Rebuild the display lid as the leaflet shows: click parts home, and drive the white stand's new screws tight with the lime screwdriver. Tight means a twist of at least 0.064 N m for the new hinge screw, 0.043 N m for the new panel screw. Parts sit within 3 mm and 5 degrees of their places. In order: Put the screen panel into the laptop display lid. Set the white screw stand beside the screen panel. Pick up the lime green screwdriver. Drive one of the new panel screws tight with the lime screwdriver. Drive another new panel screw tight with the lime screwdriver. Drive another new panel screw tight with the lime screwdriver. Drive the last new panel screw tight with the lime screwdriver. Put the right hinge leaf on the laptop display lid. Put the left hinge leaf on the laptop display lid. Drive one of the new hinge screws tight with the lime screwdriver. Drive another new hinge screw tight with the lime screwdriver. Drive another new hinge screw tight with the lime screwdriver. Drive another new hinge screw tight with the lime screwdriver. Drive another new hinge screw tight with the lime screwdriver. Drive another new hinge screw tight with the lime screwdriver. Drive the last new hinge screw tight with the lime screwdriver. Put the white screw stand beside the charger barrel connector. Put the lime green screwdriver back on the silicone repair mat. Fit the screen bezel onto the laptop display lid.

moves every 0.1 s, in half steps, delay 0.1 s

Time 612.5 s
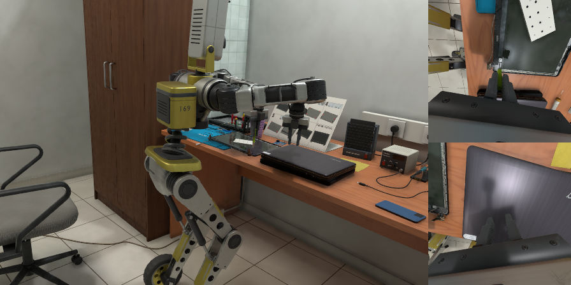C517 R595620647502600505593500464026e591548574 L553619675498600502593501537010e509559730

L500504500497622503500e499498502
L500504500495622502500
L501504498497622503500
L501504498497622503500
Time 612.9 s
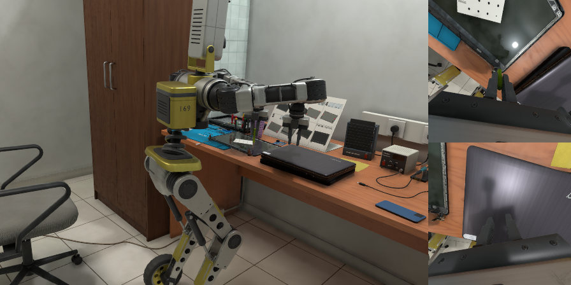C517 R595620647502600505593500464026e591548574 L553619675498600502587502450010e509559730

L501504498497624503500
L498504499495624502500e499500502
L498504499495624502500
L499504497497622503500
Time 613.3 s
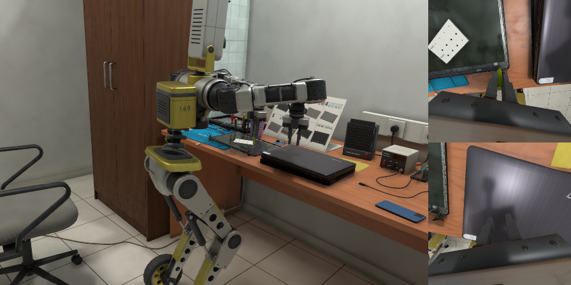C517 R596620647502600505593500464026e591547574 L554619675498600502514502401010e509558730

L499506497497622503500
L498504499497616503500
L498504499497574501500
hold
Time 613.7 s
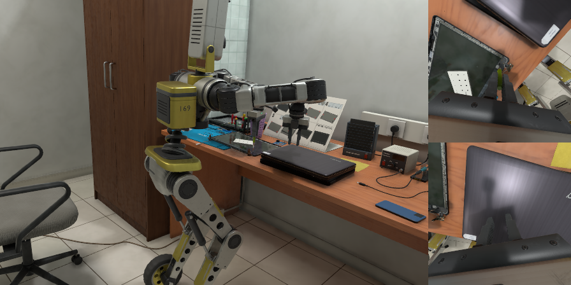C517 R596620647502600505593500464026e591548574 L554619675498600501434500425010e509559730

hold
hold
L500500500
L500494500500494500500
L500494500500452500500e500492500
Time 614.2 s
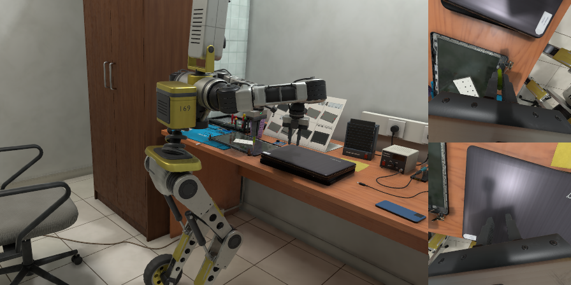C517 R596620647502600505593500464026e591548574 L553619675498600501433500425010e509559730

L500496500503406499500
L500500500503384499500
L500502500503380499500
L499500502503380499500
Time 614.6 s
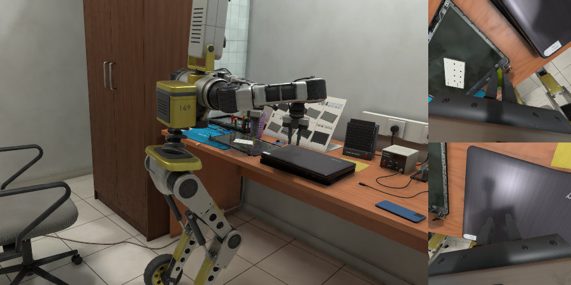C517 R596620647502600505593500464026e591547574 L553618675498600502495502400010e509558730

Re499500502 L500500500503380499500e497494501
L498500499501380496500
L498500499503380497500
L500498500503380499500
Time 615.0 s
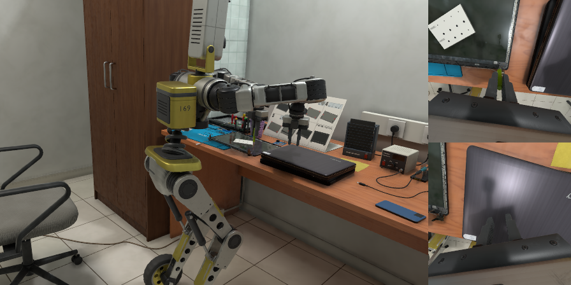C517 R596620647502600505593500464026e591547574 L553618675498600502582502443010e509557730

L500500500503380499500
L500500500503380499500
L498500499503378497500
L498500499503378497500e500498500
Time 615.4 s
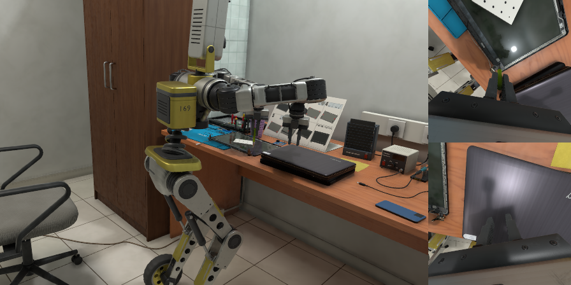C517 R596620647502600505593500464026e591547574 L553618675498600502598502518010e509558730

L500500500501380498500
L500500500501380498500
Re499500502 L500500500503380499500e501496498
L501500498503380499500
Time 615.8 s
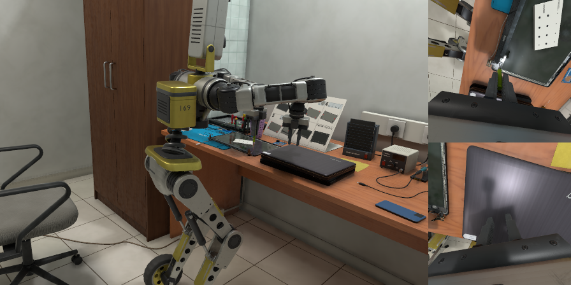C517 R596620647502600505593500464026e591547574 L553618675498600501547500588010e509558730

L501500498503378499500
L500500500503378499500
L500500500504380499500
L500500500504380499500
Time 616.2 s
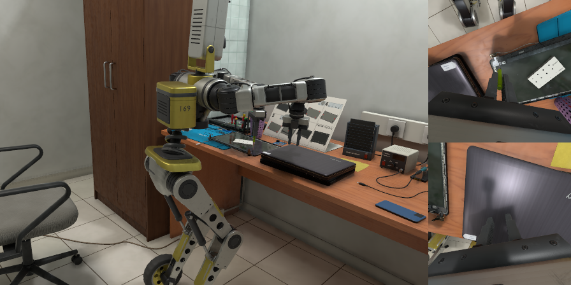C517 R596620647502600505593500464026e591547574 L553618675498600501460498592010e509558730

L501500498503380497500
L502500501503380497500e500494500
Re501504498 L502500501503380499500
L500500500503378499500
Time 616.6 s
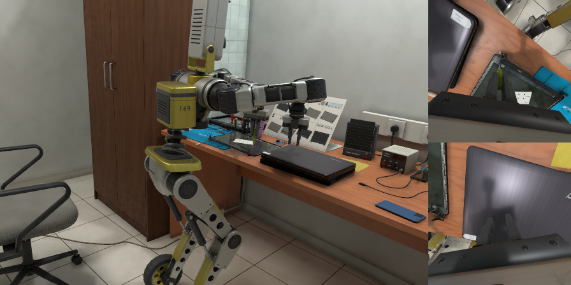C517 R596620647502600505593500464026e591547574 L553618675498600502403498526010e510557730

L500502500503386499500
L500504500501430498500
L500508500500474500500
L499506502500496500500
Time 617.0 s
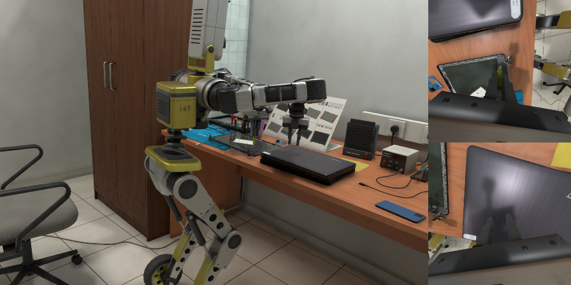C517 R595620647502600505593500464026e591547574 L553619675498600501407499462010e510558730

L499504502500508500500
L500504500500550500500
L500504500499596502500
L500504500497618501500
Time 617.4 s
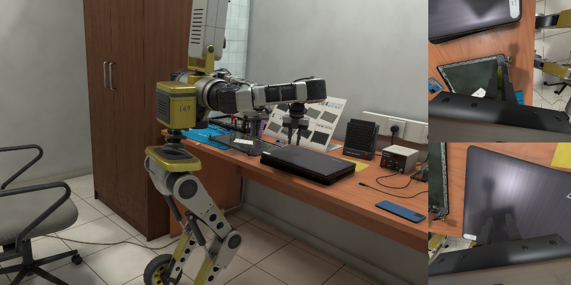C517 R595620647502600505593500464026e591547574 L553619675498600501401498485010e510558730

L499504502497622501500e497496503
L500504500497624501500
L500504500497624501500
L500504500497622501500
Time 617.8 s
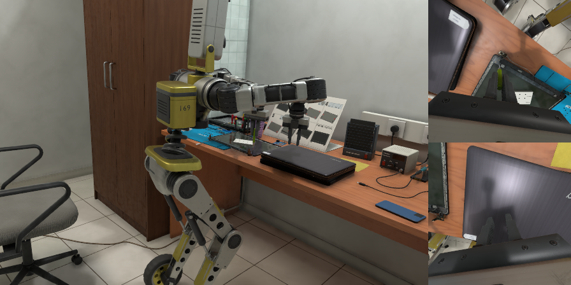C517 R595620647502600505593500464026e591547574 L553619675498600502427497568010e510558730

L500504500496622501500
L500504500496624501500
L500504500496624501500
L500504500497622501500
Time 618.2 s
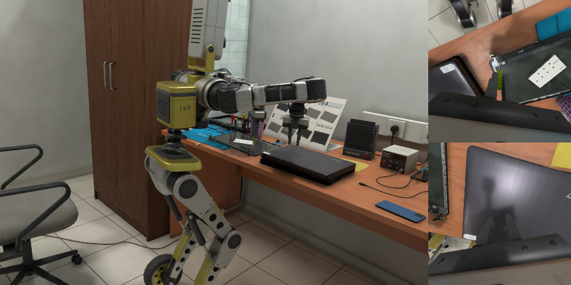C517 R595620647502600505593500464026e591547574 L553619675498600502507499600010e509558730

L500504500497622501500e501498498
L500504500497624501500
L500504500495624502500
L500504500495624502500
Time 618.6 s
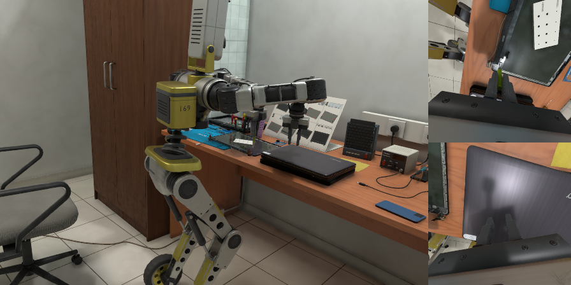C517 R595620647502600505593500464026e591547574 L553619675498600502583500556010e509558730

L500504500497622501500
L500504500497622501500
L502504501497624503500e500498500
L502504501497624503500
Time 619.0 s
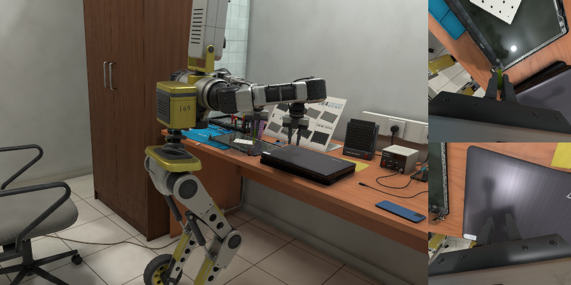C517 R595620647502600505593500464026e591547574 L553619675498600502596502470010e509558730

L501504498497622501500
L501504498497622501500
L501504498497624503500
L500504500497624503500
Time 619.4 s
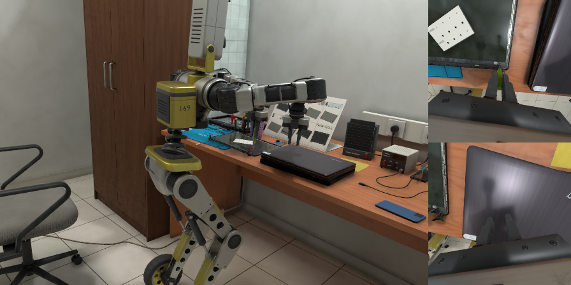C517 R596620647502600505593500464026e591547574 L553619675498600502536502407010e510558730

L500504500497622503500
L500504500497622501500e500498500
L500504500497614501500
L500504500497572501500
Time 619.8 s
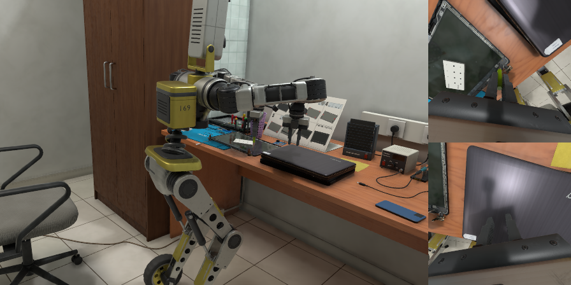C517 R595620647502600505593500464026e591547574 L553619675498600502450500414010e510557730

L500506500499528502500
L500504500500506500500
hold
hold
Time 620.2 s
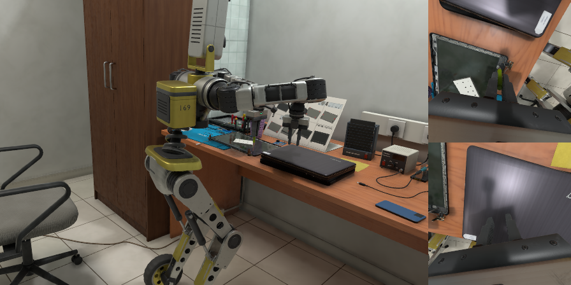C517 R596620647502600505593500464026e591547574 L554619675498600502432500427010e510558730

L500500500
L500494500500492500500
L500494500501450498500
L500496500503404499500
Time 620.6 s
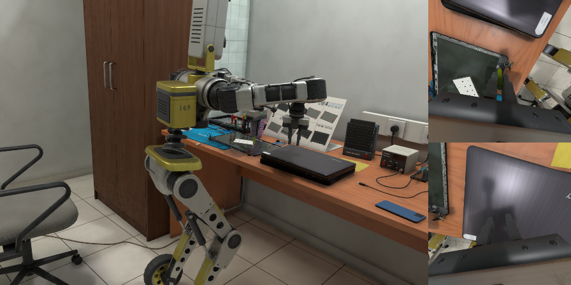C517 R596620647502600505593500464026e591547574 L554619675498600501444500417010e509557730

Re499500502 L499500502503382499500e500494500
L500500500503380499500
L500500500503380499500
L500500500503380499500
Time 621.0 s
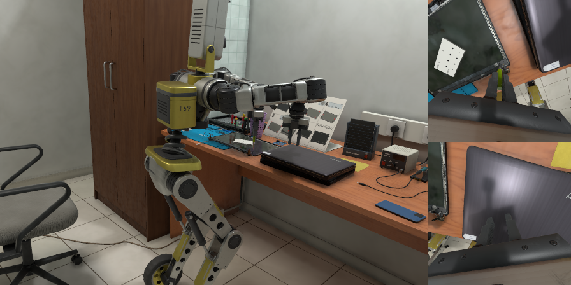C517 R596620647502600505593500464026e591547574 L553618675498600502529502404010e510557730

L499500502503380499500
L500500500503380497500
L498500499503380497500
L498500499501380496500e497492501
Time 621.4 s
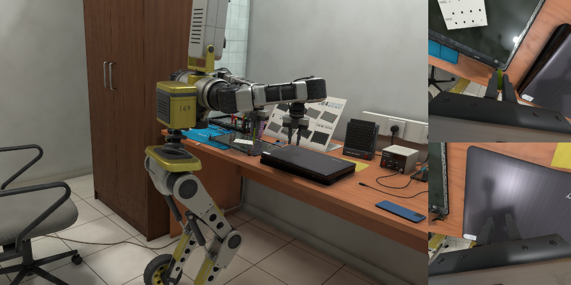C517 R596620647502600505593500464026e591547574 L553619675498600502593503462010e509557730

L500500500501378498500
L500502500503386499500
L500504500503430499500
L500508500500474500500
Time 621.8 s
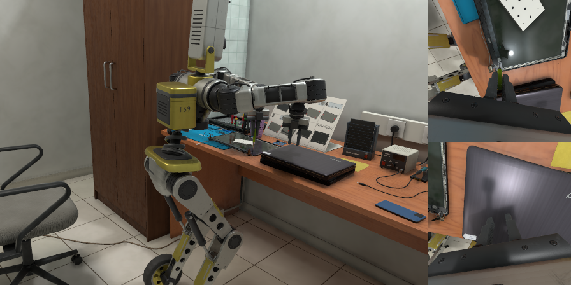C517 R596620647502600505593500464026e591547574 L553619675498600502593501536010e509556730

L500506500
L500504500500508500500
L500504500500552500500
L500504500497596501500
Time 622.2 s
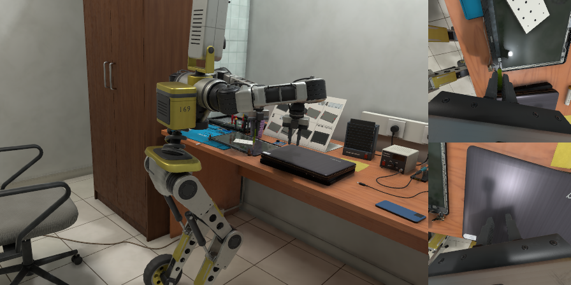C517 R596620647502600505593500464026e591547574 L553619675498600502599502514010e509557730

L500504500497618501500
L499504502497622501500
L500504500497622503500
L500504500499622504500e503498497
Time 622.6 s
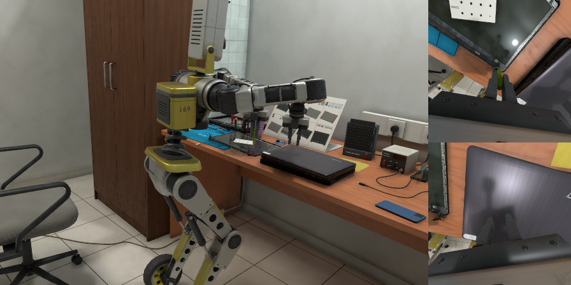C517 R595620647502600505593500464026e591547574 L553619675498600501580502440010e509558730

L500504500499622502500
L500504500497622501500
L500504500497620503500
L500504500497620503500
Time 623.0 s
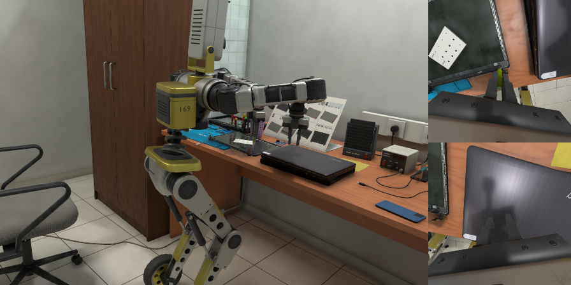C517 R595620647502600505593500464026e591547574 L553619675498600501503501400010e509557730

L500504500497622501500e500500500
L500506500497614501500
L500506500499572502500
L500506500500526500500
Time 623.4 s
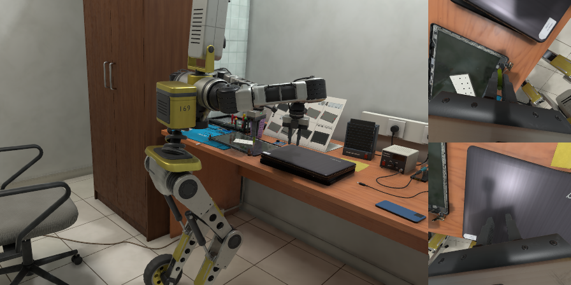C517 R595620647502600505593500464026e591547574 L553619675498600501434500425010e509557730

L500506500500506500500
hold
hold
L500498500500488500500
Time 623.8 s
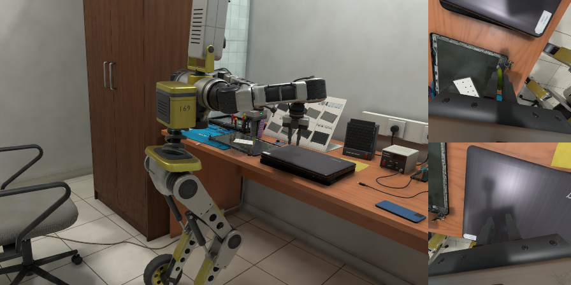C517 R595620647502600505593500464026e591547574 L553619675498600502432500427010e510557730

L500492500500480500500
L500490500500484500500
hold
hold
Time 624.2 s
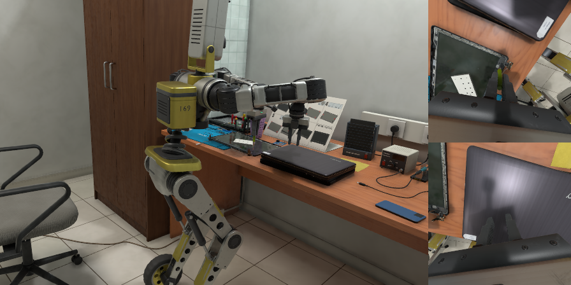C517 R596620647502600505593500464026e591547574 L553618675498600501440500420010e509557730

hold
L500492500500498500500
L499484502500494500500
L499476508501478498500
L498472516501456498500
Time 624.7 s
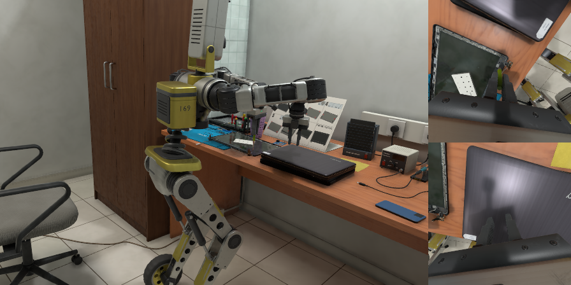C517 R596620647502600505593500464026e591547574 L553616675498600501443500418010e509555731

L497476525501428498500e483478511
L494488534502404501500
L495494538502394501500
L494498540503390499500
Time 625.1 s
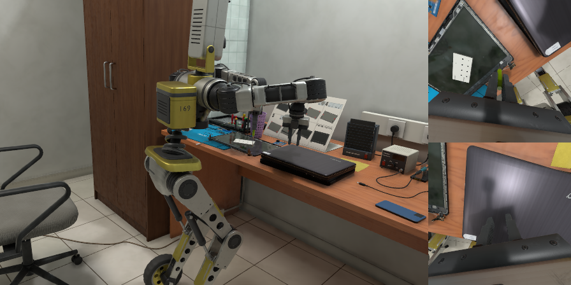C517 R596620647502600505593500464026e591547574 L552612681498600501498501400010e504552734

L494498540503388497500
L494498540503388497500
L494498540503388499500
L494500540503388499500e474492514
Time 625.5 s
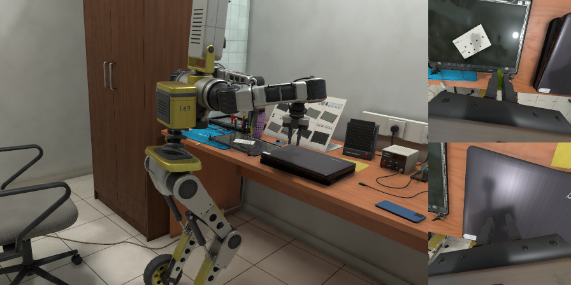C517 R596620647502600505593500464026e591547574 L551611690498600502573502431010e498552738

L495498538503388499500e474492514
L495498538503388499500e477492511
L494500540503388499500
L494498540503388497500
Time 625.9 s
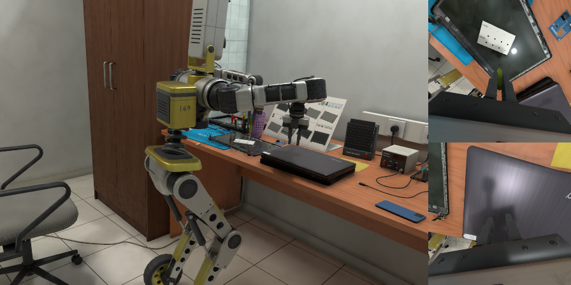C517 R596620647502600505593500464026e591547574 L550611699498600502600502508010e492550741

L495496538503394497500
L494498534503404499500
L497500525501428498500
L499500515501454498500
